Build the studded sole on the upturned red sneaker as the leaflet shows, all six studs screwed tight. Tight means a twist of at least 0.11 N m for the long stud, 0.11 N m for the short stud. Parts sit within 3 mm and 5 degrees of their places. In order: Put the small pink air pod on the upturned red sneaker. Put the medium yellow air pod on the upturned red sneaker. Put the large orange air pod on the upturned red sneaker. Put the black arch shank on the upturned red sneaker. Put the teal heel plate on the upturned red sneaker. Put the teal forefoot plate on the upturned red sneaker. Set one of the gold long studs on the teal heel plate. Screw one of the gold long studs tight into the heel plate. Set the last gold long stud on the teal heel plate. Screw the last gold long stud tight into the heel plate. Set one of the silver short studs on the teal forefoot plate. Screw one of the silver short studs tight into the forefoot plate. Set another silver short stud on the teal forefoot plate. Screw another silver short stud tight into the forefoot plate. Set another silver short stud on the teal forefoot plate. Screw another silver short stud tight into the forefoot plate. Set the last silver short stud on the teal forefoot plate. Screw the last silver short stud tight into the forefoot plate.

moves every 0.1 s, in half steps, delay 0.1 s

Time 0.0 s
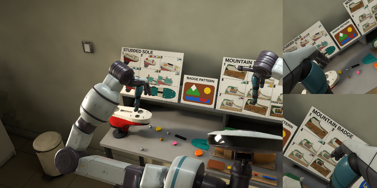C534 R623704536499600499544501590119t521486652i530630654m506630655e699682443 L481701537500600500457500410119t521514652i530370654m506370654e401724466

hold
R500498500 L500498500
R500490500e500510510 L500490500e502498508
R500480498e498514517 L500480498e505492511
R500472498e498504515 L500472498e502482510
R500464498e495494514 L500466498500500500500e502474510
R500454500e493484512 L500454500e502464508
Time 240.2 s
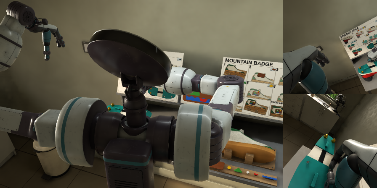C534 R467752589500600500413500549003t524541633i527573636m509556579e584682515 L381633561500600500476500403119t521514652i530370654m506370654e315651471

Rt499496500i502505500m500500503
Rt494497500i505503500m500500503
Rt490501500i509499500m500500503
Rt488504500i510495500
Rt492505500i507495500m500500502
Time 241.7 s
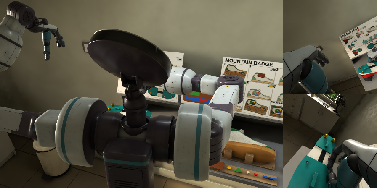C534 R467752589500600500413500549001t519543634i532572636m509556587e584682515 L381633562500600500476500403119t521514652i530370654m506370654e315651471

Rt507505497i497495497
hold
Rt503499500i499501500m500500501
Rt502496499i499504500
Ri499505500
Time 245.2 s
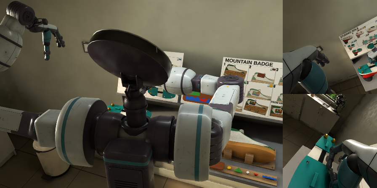C534 R467752589500600500413500549000t513545634i536569636m509556588e584682514 L381633561500600500476500403119t521514652i530370654m506370654e315651471

Rt508504497i496497497
Rt509504497i495497497
Rt508504497i495496497
Rt508505497i496496497
Rt507506497i497495498
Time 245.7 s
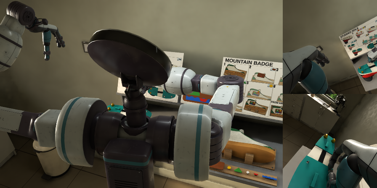C534 R467752589500600500413500549002t520542634i530572636m509556588e583682515 L381633561500600500476500403119t521514652i530370654m506370654e315651471

Rt507506497
Rt504499499i499502500
Rt502497498i499504499
Rt500496499i500505500
Rt495497500i504503500
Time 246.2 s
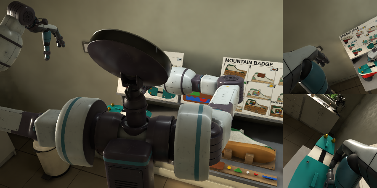C534 R467752589500600500413500549006t526539633i526576636m509556588e584682514 L381633561500600500476500403119t521514652i530370654m506370654e315651471

Rt490500500i509499500
Rt487504500i511495500
Rt490506500i509494500
Rt496507500i503494499
Rt503507499i498493498
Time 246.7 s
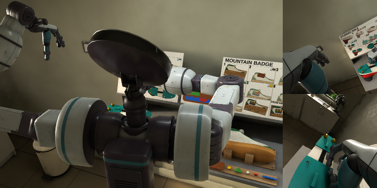C534 R467752589500600500413500549002t512542633i539572636m509556588e584682514 L381633561500600500476500403119t521514652i530370654m506370654e315651471

Rt506508498i495492497
Rt506505499i496495498
Rt506504499
Rt507504498i497496498
Rt508504498i496497498
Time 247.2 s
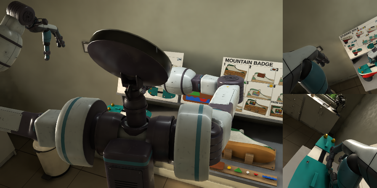C534 R467752589500600500413500549000t514545634i536569636m509556588e584682514 L381633561500600500476500403119t521514652i530370654m506370654e315651471

Rt508504497i495497497
Rt508504497i494497497
Rt508505497i495496497
Rt508505497
Ri498495498
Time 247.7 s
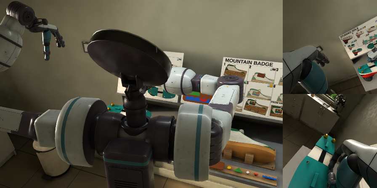C534 R467752589500600500413500549002t521542634i528573636m509556588e583682515 L381633561500600500476500403119t521514652i530370654m506370654e315651471

Rt504499499i499501500
Rt502497499i499503500
Rt501496499i499505500
Rt498497500i502504500
Rt492499500i507501500
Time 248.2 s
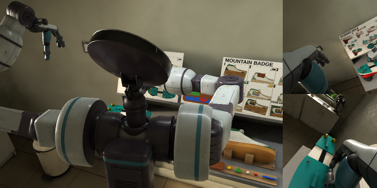C534 R467752589500600500413500549008t525538633i526577636m509556588e584682514 L381633561500600500476500403119t521514652i530370654m506370654e315651471

Rt488503500i511496500
Rt488505500i511494500
R500502500t494506500i506494499
Rt500507499i499494498e501494502
Rt505508499i496493498
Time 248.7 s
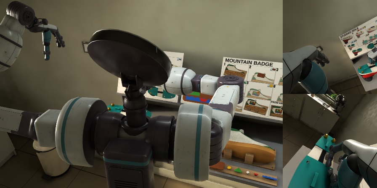C534 R467753589500600500413500549000t512543633i540572636m509556588e584682514 L381633561500600500476500403119t521514652i530370654m506370654e315651471

Rt506508498i495493498
Rt506505499i497496499
Rt506504498
Rt507504498i496497498
Rt508504497i496497497
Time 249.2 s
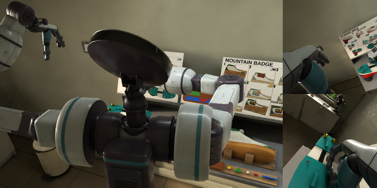C534 R467752589500600500413500549000t515544634i536569636m509556588e584681515 L381633561500600500476500403119t521514652i530370654m506370654e315652471

Rt509504497i495497497
Rt508504497i495496497
Rt508505497i495496497
Rt507506497
hold
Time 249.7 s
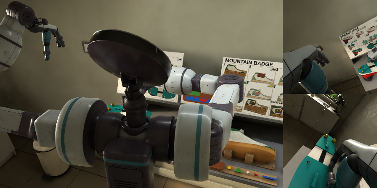C534 R467752589500600500413500549003t522541634i528573636m509556588e584682515 L381633561500600500476500403119t521514652i530370654m506370654e315652471

Rt503498499i500502500
Rt502496499i500504500
Rt500496499
Rt494498500i504502500
Rt489502500i510498500
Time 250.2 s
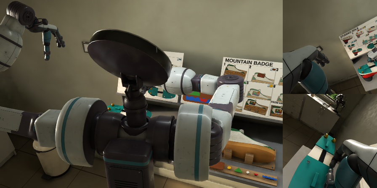C534 R467753589500600500413500549009t525538633i527577636m509556588e584682515 L381633561500600500476500403119t521514652i530370654m506370654e315652471

Rt487505500i512495500
Rt491506500i508494500
Rt498506500i502494499
Rt504507499i497493498
Rt506508498i495493497
